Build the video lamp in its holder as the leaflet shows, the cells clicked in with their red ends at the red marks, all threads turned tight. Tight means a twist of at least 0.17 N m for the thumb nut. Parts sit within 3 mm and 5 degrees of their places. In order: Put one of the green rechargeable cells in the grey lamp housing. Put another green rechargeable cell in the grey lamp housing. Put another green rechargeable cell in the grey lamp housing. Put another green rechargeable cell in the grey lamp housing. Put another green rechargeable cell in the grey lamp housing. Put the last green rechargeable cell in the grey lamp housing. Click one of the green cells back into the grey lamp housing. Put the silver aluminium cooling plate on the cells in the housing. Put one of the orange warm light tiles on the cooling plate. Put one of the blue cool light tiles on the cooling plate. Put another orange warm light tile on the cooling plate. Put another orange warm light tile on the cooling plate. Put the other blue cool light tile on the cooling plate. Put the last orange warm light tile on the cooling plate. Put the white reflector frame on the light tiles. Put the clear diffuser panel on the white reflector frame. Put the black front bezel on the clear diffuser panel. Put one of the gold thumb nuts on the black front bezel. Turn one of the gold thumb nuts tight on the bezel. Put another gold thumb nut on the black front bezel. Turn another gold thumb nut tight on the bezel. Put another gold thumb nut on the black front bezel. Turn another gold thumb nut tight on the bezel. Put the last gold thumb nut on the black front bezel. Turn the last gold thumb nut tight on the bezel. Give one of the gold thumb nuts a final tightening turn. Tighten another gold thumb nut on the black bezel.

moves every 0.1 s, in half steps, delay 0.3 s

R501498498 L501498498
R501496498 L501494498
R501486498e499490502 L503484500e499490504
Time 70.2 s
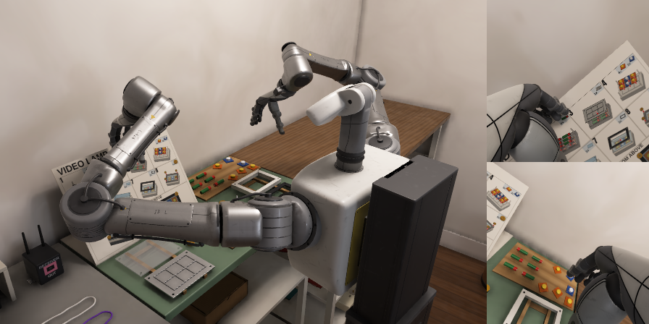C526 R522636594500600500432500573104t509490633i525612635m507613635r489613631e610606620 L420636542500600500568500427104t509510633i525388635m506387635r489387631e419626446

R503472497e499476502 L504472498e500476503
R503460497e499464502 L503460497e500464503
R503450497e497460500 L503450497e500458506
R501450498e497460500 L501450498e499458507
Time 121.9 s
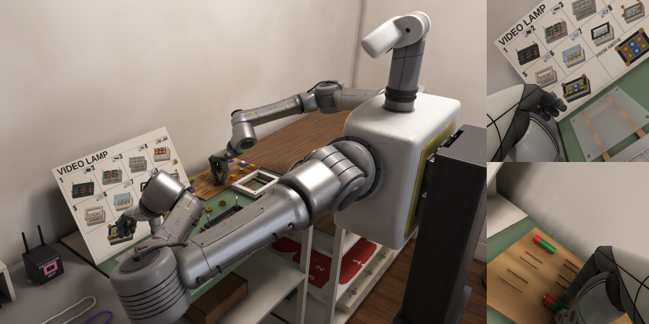C526 R479699615500600500423500564002t516535635i517561636m507547580r489543571e579616615 L436674486500600500577500436104t508517629i525381631m506381632r489380628e465617380

Rt502518494m500500497r500500497
Rt502518494m500500497r500500497
R503498500t502518494m500500497r500500497
R503484500t502518494m500500497r500501497
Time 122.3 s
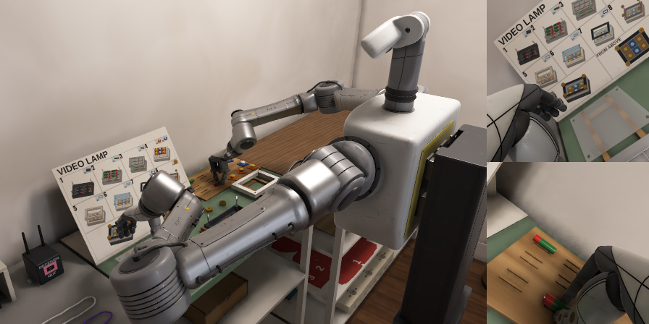C526 R479700615500600500423500564001t516536634i517560635m507547576r489543568e579616615 L436675486500600500577500436104t508517629i525381631m506381632r489380628e465617380

R504464498500506500500t502518494m500500497r500501497
R505432494500530500500t502518494m500500497r500501497
R507412482500558500500t502518494m500500497r500501498
R508416462500586500500t502518494m500501497
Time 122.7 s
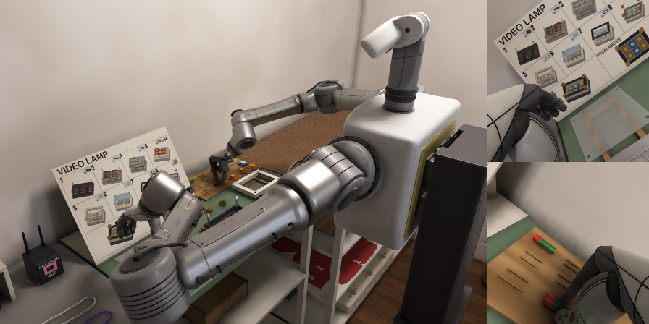C526 R479698615500600500423500564001t516536634i517560635m507548572r489544564e580614615 L436675486500600500577500436104t508517629i525381631m506381632r489380628e465617380

R511436444501606498500t502518494r500502499
R515464423501616498500t502518494
R519488406500618497500t502518494e390512426
R522500396500618497500t502518494e389488417
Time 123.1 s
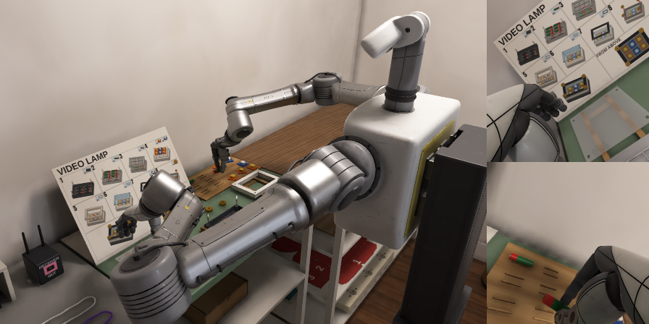C526 R481682610499600499462500592001t516536634i517560635m507548568r489545561e570608611 L437674486500600500577500436104t508517629i525381631m506381632r489380628e465617380

R525498393501618496500t502518494e392466411
R526494394501616496500t502518494e410462417
R526496394500618497500t501518494e433470428
R524496397498618499500t501518494e451476443
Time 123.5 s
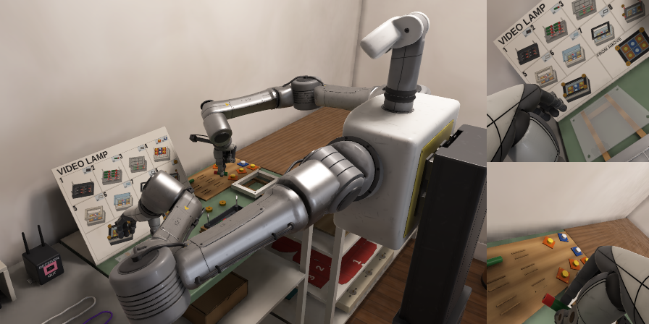C526 R485680590499600500545501590002t516536634i517560635m507549568r489547560e548605596 L436675486500600500577500436104t508517629i525381631m506381632r489380628e465617381

R523498402497618500500t501518494e469490466
R520502415497618500500t501518494e498518496
R518510432497616500500t501518494e517542520
R514536452496604499500t501518494
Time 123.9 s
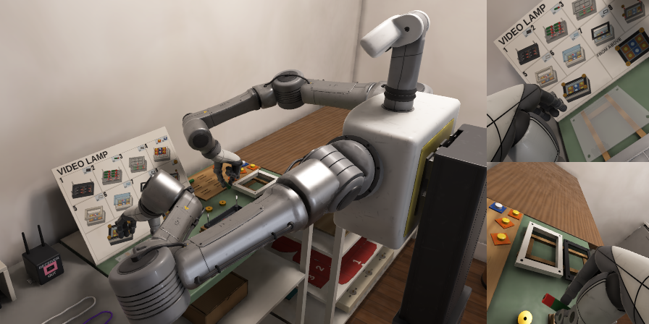C526 R490679568499600501597500525002t516536634i517560635m507549568r489547560e538600585 L436675486500600500577500436104t508517629i525381631m506381632r489380628e465617381

R512560471496586499500t501518494
R506560487497554500500t501518494
R502546494497524503500t501518494
R501524496t501518494
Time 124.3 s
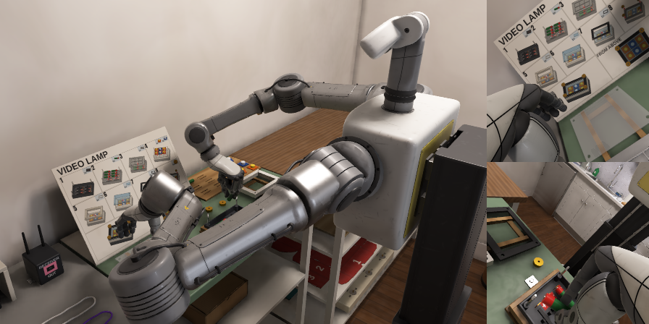C526 R492685555501600501586500450002t516536634i517560635m507549568r489547560e544610591 L436674486500600500577500436104t508517629i525381631m506381632r489380628e465617381

Rt501518494
Rt501518494
R504498501t501518494
Rt501518494
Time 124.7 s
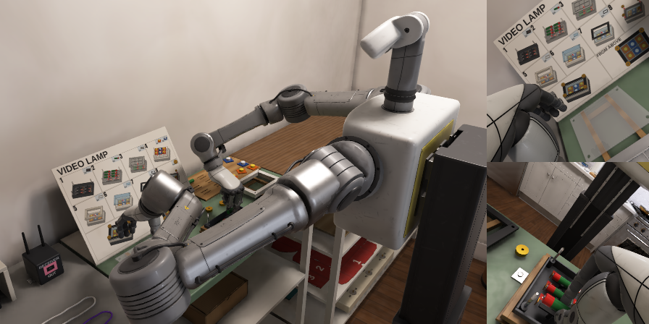C526 R492693554500600500576500436002t516536634i517560635m507549568r489547560e546614591 L436675486500600500577500436104t508517629i525381631m506381632r489380628e465617380

Rt501518494
R504500498t501518494
R504504498t501518494
R504512498500500497500t501518494
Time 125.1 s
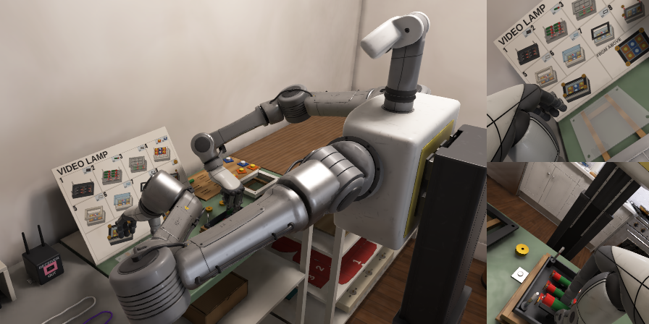C526 R493693554500600500577500436002t516536634i517560635m507549568r489547560e546614591 L436675486500600500577500436104t508517629i525381631m506381632r489380628e465617381

R504518498t501518494
R504518498t501518494
R504514498t501518494
R506508500t501518494
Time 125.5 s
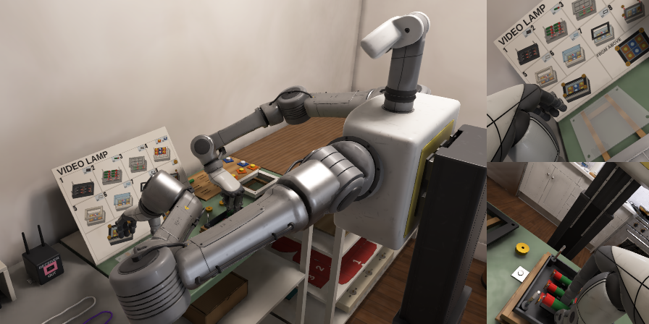C526 R493696554501600500577499436002t516536634i517560635m507549568r489547560e545616590 L436675486500600500577500436104t508517629i525381631m506381632r489380628e465617381

Rt501518494
Rt501518494
R503504500t501518494i503485494
Rt501518494
